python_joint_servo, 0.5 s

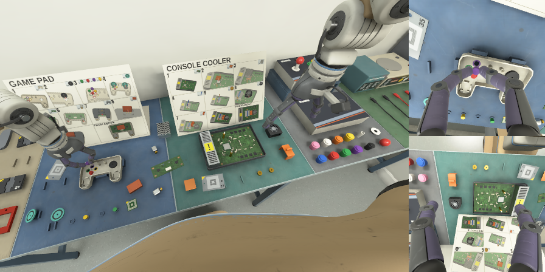R joints -36 136 40 130 -61 22 75, 307 -326 270, 0 0 -100, 0 100 0, 126, tips 0 -74 146, 0 74 147. L joints 88 32 -123 69 -57 9 -125, 446 353 49, 0 0 -100, 26 -97 0, 9, tips 0 11 146, 0 -14 146. Torso joints 631. Base. Camera 85 -18 628, 53 -14 -84, -25 -97 0
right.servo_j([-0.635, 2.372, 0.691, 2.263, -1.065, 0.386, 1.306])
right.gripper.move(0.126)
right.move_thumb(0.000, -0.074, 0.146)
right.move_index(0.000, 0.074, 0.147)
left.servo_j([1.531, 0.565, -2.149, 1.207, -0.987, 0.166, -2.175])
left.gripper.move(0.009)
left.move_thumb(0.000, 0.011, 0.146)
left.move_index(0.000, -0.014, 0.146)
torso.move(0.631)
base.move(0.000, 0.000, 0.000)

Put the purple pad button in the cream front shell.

right.servo_j([-0.636, 2.373, 0.691, 2.261, -1.064, 0.387, 1.305])
left.servo_j([1.493, 0.551, -2.154, 1.178, -0.958, 0.155, -2.178])
left.gripper.move(0.000)
left.move_thumb(0.000, 0.005, 0.144)
left.move_index(0.000, -0.004, 0.143)
